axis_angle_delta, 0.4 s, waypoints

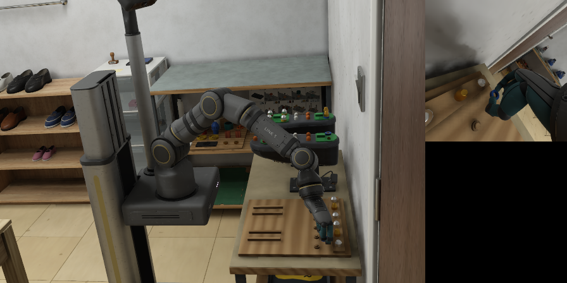R 537 -330 32, 0 -2 -100, 29 -96 2, 7, tips 15 25 90, 15 52 91, 6 37 54. Base. Camera 515 -1448 790, -20 90 -38, 98 17 -11

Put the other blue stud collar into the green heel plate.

position: 1.1 12.7 8.4; rotation: 0.00 0.00 1.00 29.2; gripper: 0.0; thumb: 0.0 0.2 -0.1; index: 0.0 -0.3 -0.1; middle: 0.0 0.0 0.0
base: 0.0 0.0 0.0
